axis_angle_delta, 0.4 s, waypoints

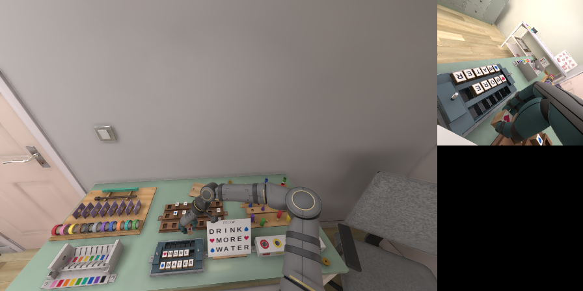R 379 247 77, 1 0 -100, -25 97 0, 17, tips 12 24 104, 17 53 106, 4 54 105. Base. Camera 29 151 723, 84 -8 -53, -9 -100 0

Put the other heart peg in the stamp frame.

position: -5.1 -0.6 0.0; rotation: 0.00 0.01 1.00 43.8; gripper: 0.2; thumb: 0.3 1.9 -0.7; index: 0.0 -1.4 -0.5; middle: 0.0 -0.6 -0.2
base: 0.0 0.0 0.0
